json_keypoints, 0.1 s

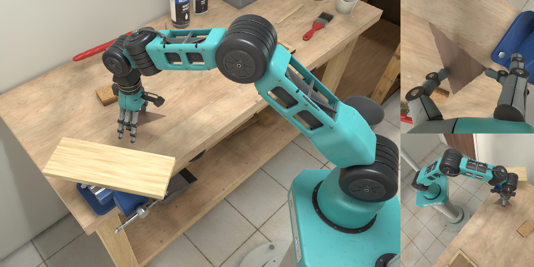R 582 -199 987, -1 -3 -100, 29 96 -3, 57, tips 0 -38 115, 19 72 119, 0 34 113, -19 70 120. Camera 378 441 1721, 3 -63 -78, -100 -4 0
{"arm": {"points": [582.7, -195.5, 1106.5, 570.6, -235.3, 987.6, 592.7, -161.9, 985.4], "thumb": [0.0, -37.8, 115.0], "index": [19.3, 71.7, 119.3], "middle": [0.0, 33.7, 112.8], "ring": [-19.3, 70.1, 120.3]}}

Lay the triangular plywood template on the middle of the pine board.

{"arm": {"points": [587.7, -161.5, 1143.5, 578.6, -193.2, 1024.1, 594.6, -134.0, 1022.9], "thumb": [0.0, -17.4, 108.5], "index": [19.3, 72.1, 119.1], "middle": [0.0, 7.6, 102.8], "ring": [-19.3, 69.6, 120.5]}}
